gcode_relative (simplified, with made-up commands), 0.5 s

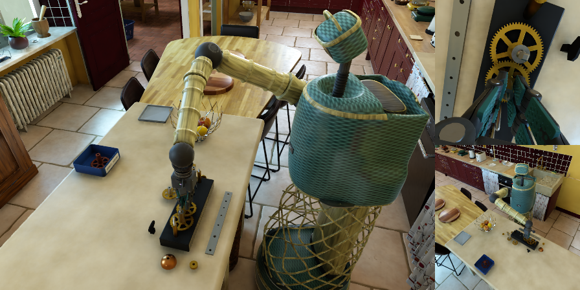R 665 214 109, 0 0 -100, 94 -34 0, 13. Base. Camera 615 1070 1037, -7 -79 -61, -100 9 0

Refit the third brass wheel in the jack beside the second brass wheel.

G91 G1 X-0.2 Y-0.1 Z11.2 A0.0 B0.0 C0.0 S37.3
